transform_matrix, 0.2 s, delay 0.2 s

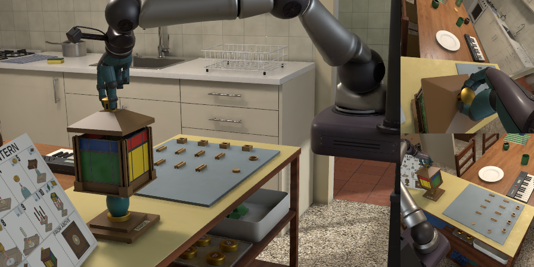R 542 418 1175, 0 -1 -100, 76 -65 0, 22, tips 16 28 124, 24 65 125, 5 65 125, -10 43 56, -22 42 51. Base. Camera -282 1546 1460, 45 -86 -26, -89 -46 -3
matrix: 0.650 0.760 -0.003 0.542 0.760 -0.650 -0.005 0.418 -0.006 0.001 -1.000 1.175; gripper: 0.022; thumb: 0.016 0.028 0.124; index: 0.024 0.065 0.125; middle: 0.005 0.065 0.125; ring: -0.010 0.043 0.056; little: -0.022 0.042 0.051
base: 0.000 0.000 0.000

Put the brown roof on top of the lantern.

matrix: 0.623 0.782 0.013 0.540 0.782 -0.623 -0.026 0.420 -0.012 0.026 -1.000 1.170; gripper: 0.008; thumb: 0.017 0.049 0.118; index: 0.022 0.054 0.122; middle: 0.005 0.053 0.120
